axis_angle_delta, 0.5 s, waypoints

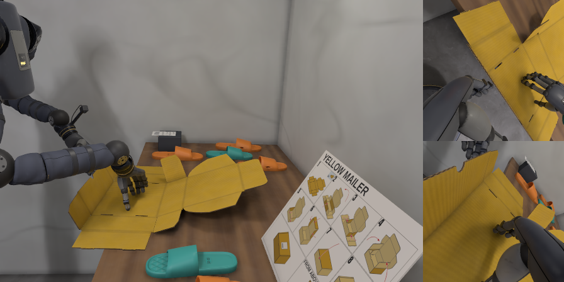R 433 -111 15, 16 -2 -99, 20 98 2, 96, tips 15 -10 122, 21 101 126, 4 107 125, -13 107 122, -28 104 102. L 285 52 93, 20 -93 -29, -60 -35 72, 96, tips 15 12 123, 22 -108 123, 4 -106 125, -13 -107 122, -28 -103 103. Base. Camera 437 -1201 529, 22 94 -28, 98 -22 4

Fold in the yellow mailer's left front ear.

right position: -0.3 -0.3 -0.9; rotation: -0.87 0.46 0.17 1.2; gripper: 8.4; thumb: 0.2 0.2 0.1; index: 0.2 -0.9 0.2; middle: 0.0 0.0 0.0
left position: -0.3 7.6 -0.9; rotation: 0.04 0.02 -1.00 18.0; thumb: 0.0 0.0 0.0; index: -0.2 0.2 0.1; middle: 0.0 0.0 0.0; ring: 0.0 0.0 0.0; little: 0.0 0.0 0.0
base: 0.0 0.0 0.0
